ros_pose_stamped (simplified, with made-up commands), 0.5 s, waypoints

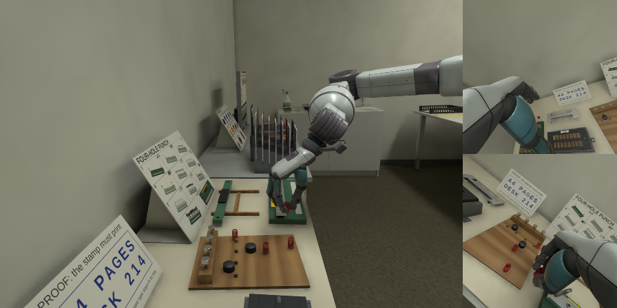R 656 -230 106, 1 0 -100, 100 -3 1, 8, tips 21 43 153, 34 71 155, 9 71 154. L 725 149 589, 0 0 -100, -99 -12 0, 119, tips 22 14 152, 30 -130 154, 6 -130 154. Camera 868 541 479, -7 -96 -26, -100 8 -4
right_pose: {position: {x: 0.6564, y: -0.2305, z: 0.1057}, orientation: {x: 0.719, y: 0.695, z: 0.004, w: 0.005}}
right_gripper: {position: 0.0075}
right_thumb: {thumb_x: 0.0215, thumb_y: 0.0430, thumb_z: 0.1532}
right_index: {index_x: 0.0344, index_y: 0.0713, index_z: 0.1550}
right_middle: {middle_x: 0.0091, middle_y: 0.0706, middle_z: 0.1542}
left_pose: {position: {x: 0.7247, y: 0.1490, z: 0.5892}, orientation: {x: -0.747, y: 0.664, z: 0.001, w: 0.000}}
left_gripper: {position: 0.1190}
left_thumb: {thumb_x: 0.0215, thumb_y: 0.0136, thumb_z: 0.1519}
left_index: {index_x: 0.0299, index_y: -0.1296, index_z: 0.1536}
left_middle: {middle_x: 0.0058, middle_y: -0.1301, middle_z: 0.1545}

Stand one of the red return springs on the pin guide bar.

right_pose: {position: {x: 0.6489, y: -0.3009, z: 0.1538}, orientation: {x: 0.716, y: 0.698, z: 0.004, w: 0.006}}
right_gripper: {position: 0.0000}
right_thumb: {thumb_x: 0.0225, thumb_y: 0.0479, thumb_z: 0.1521}
right_index: {index_x: 0.0333, index_y: 0.0682, index_z: 0.1540}
right_middle: {middle_x: 0.0089, middle_y: 0.0698, middle_z: 0.1534}
left_pose: {position: {x: 0.7248, y: 0.1489, z: 0.5894}, orientation: {x: -0.747, y: 0.664, z: 0.001, w: 0.001}}
